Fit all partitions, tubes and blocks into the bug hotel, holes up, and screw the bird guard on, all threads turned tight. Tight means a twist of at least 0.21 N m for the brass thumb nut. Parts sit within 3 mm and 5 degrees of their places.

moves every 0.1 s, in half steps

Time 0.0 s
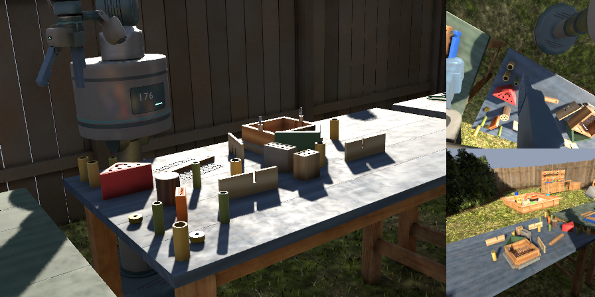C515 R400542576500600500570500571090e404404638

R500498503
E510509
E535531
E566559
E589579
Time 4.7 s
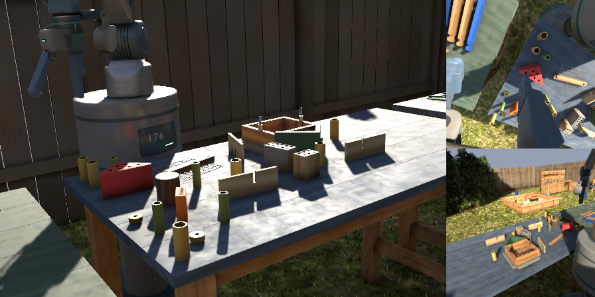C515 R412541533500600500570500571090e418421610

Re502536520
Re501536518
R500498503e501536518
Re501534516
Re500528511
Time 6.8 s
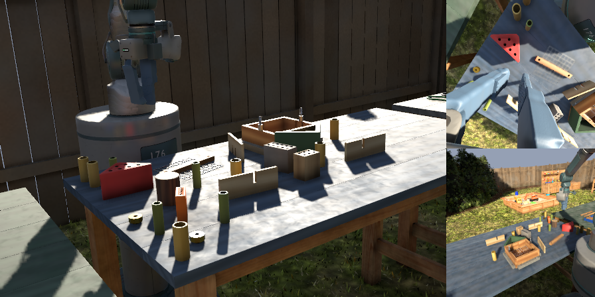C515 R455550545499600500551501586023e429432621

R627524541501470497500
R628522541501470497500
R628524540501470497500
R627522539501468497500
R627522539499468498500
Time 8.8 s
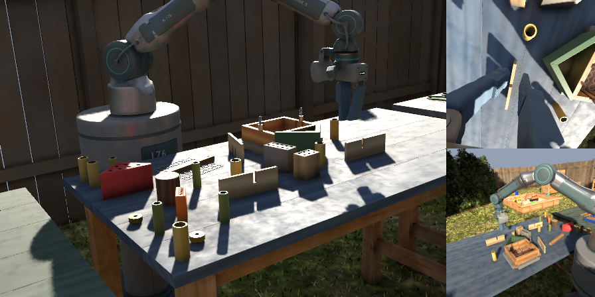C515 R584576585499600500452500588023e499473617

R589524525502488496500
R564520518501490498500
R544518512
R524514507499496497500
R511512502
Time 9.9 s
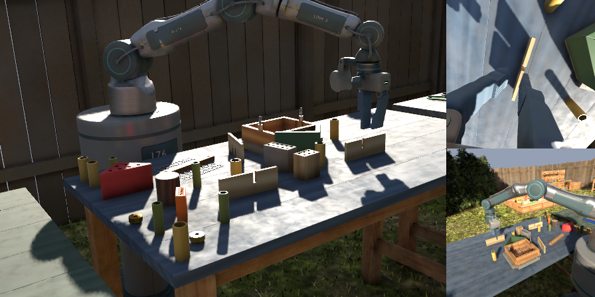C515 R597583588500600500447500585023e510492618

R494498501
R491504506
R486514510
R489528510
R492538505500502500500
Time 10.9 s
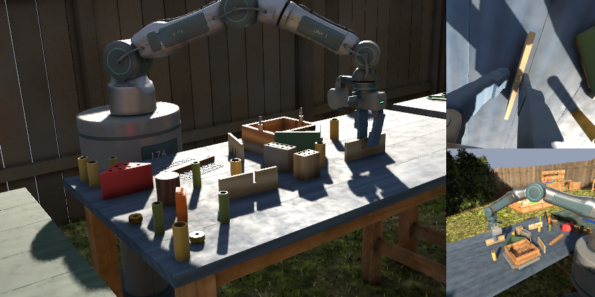C515 R595597590500600500447500585023e511496618

R500500496
hold
hold
hold
R497496501500500500478
hold
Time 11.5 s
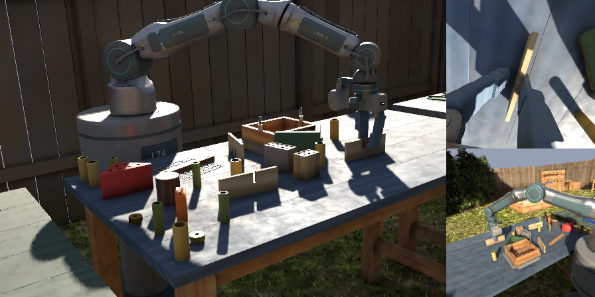C515 R596598589500600500447500585023e512497617

hold
hold
hold
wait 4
R496496500
R493494500
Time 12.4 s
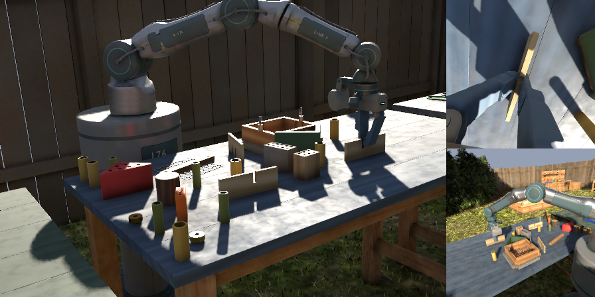C515 R596598589500600500447500585007e512497617

hold
hold
hold
R497476501
R494454501
R491424504
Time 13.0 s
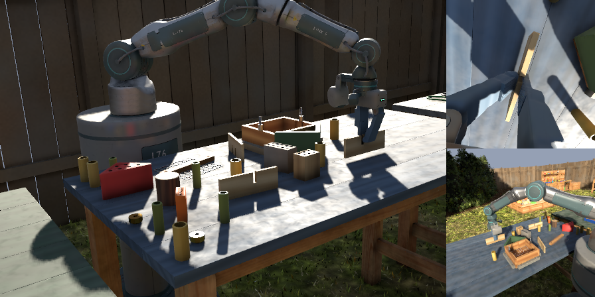C515 R595593589500600500447500585007e511493618

R482410510501498498500
R467402519
R446410532
R426434545503500499500
R411462557503498499500
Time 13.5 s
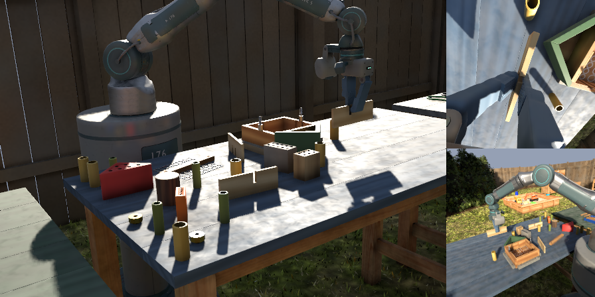C515 R586573596502600500447500585007e500472622

R397484565503498499500
R388492570503498499500
R384496572503498499500
R385498570503498499500
R399498562504498501500
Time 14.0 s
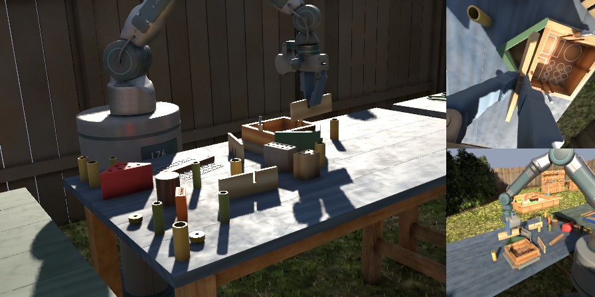C515 R559571613504600502445500584007e481450632

R415498552
R438498538
R455500528
R474504517
R486508507
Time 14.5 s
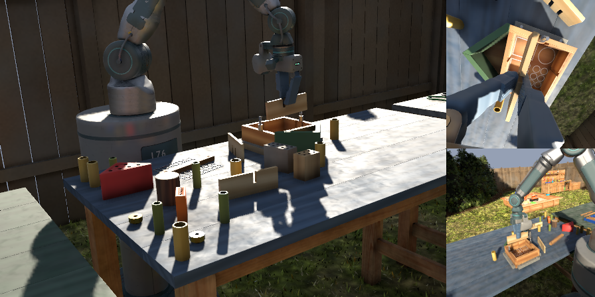C515 R544571622503600503445499583007e472443636

R494510501
R497508501501500498500
hold
hold
R498496499
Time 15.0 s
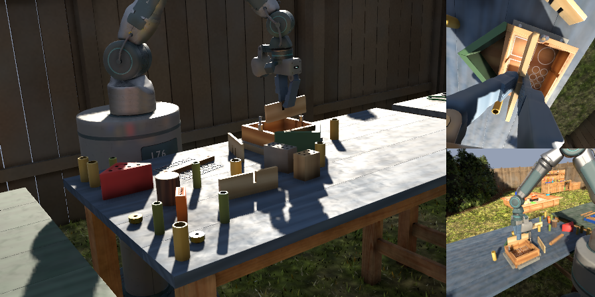C515 R544573622504600504445499583007e473443636

hold
hold
hold
R496498502
R495498504
R494498506
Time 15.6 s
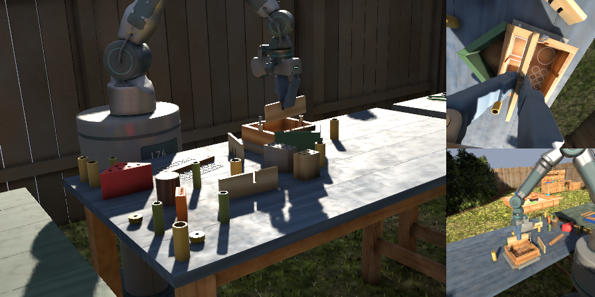C515 R543573623504600504445499583007e473443636

R496496507499500502500
R496500507
R496504507
R495506504
R495506504
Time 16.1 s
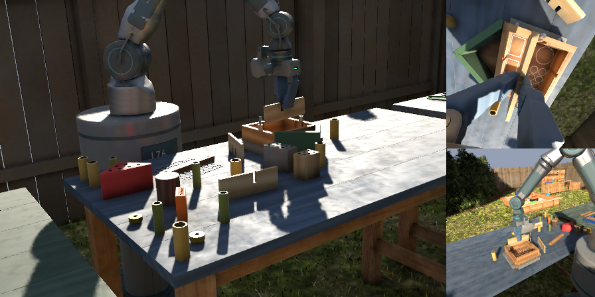C515 R543575624503600503445499583007e473444636

R495508504
R496508502
R497508501
R496508499
R496508499
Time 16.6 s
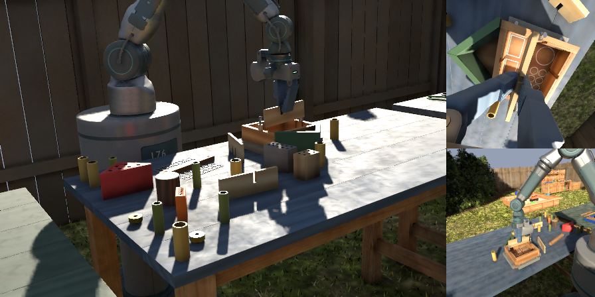C515 R542578624503600503445499583007e475445636

R497508501
R498508499
R498508499
R497506501
R496504499
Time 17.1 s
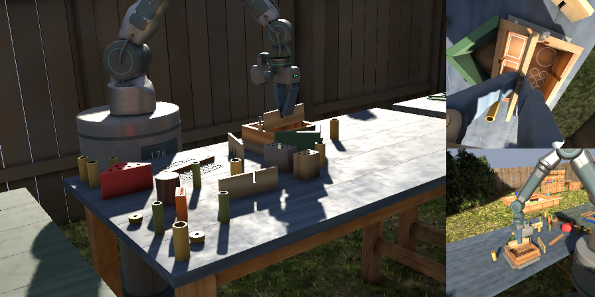C515 R542580624503600503445499583007e476446636

R494502498
R496504499
R497504501498500503500
R500504500496500507500
R500504500496500507500
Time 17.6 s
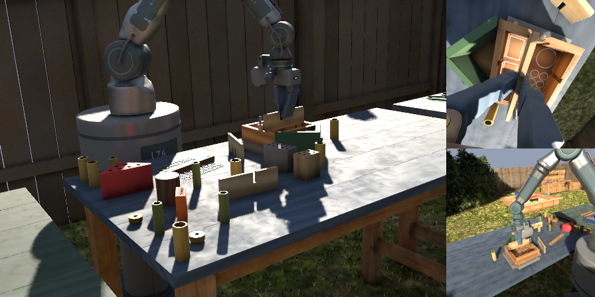C515 R542582624500600502445498583007e478447636

R499504502
R497502501
R497502501
R498504499
R498508499
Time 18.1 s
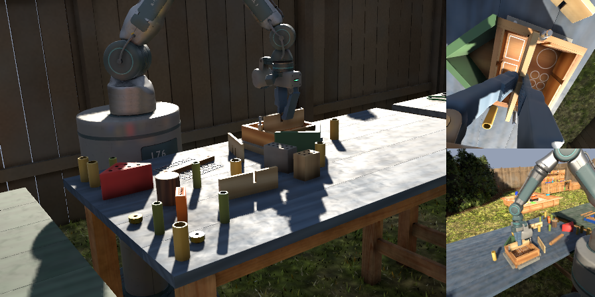C515 R542584624499600501445499583007e480448636

R498508499
R497510501
R497508501
R497510501
R497508501
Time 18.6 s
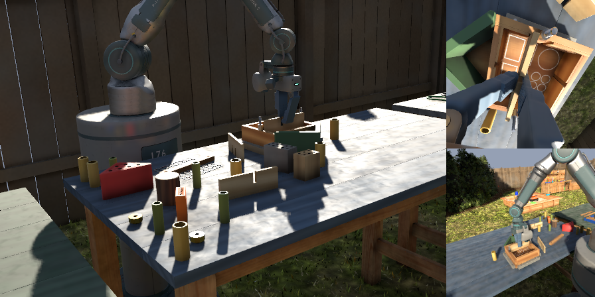C515 R542587624499600501445498583007e481449636

R497508501
R498508499
R498510499
R498510499
R497508501
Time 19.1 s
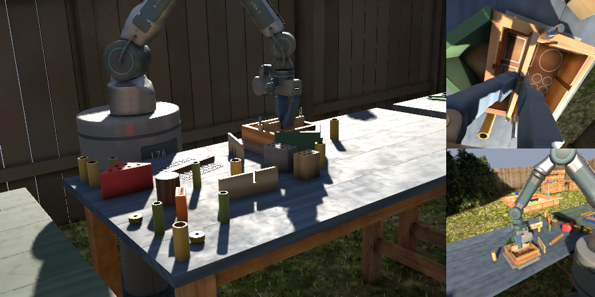C515 R543590624499600501445499584007e483451635

R497508501
R497508501
R497508501
R497508501
R497510501
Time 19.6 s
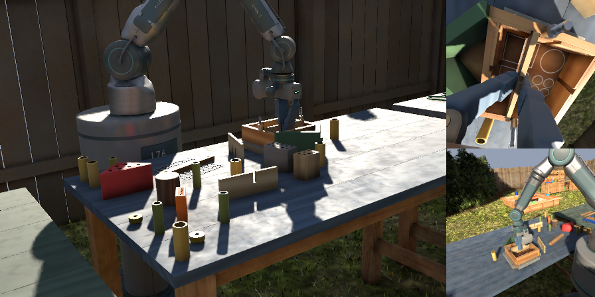C515 R542593624499600501445499583007e485452635

R497510501
R497506501
hold
R498498499
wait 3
R497496501500500500510
R496496502500500500505
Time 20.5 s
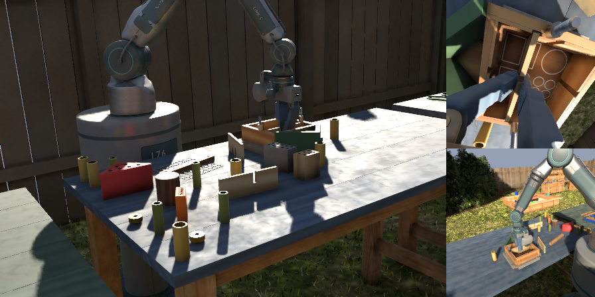C515 R542594624499600501445498583007e486453635

hold
R497496501
hold
hold
hold
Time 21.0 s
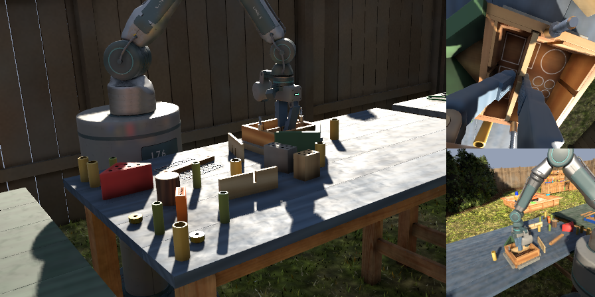C515 R542594625499600501445498583012e486453635

hold
R497476501
R497452501
R497434501
R498436496
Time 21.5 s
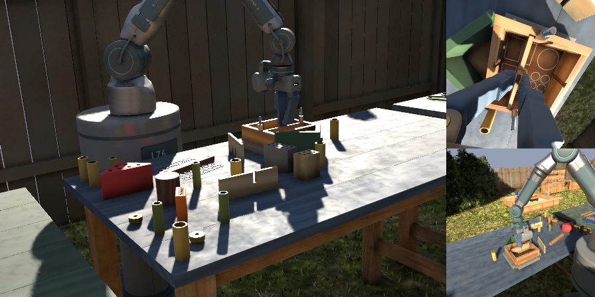C515 R542585625499600501445499583012e481449636

R493450481
R485468461500500500510
R474480434500502500500
R468486411
R463490393500502500500
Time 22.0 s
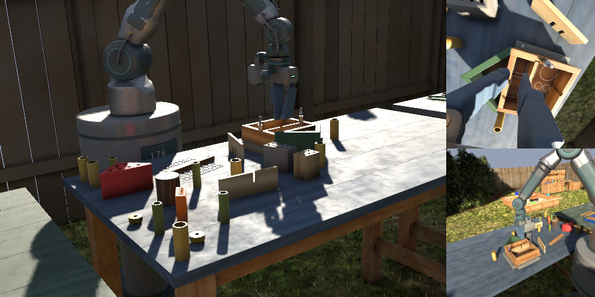C515 R537578610499600501446498584022e475445631

R459492384498504499500
R458494379
R456496376497504501500
R455498377497504501500
R456498378497504501500
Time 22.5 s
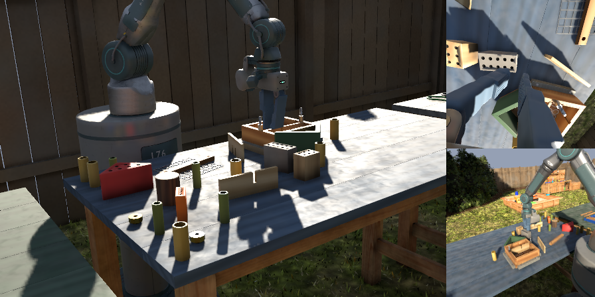C515 R527578579500600501448499586022e470446617

R458498378498506499500
R457500378
R457498377497504501500
R458498378497504501500
R459500382497504501500
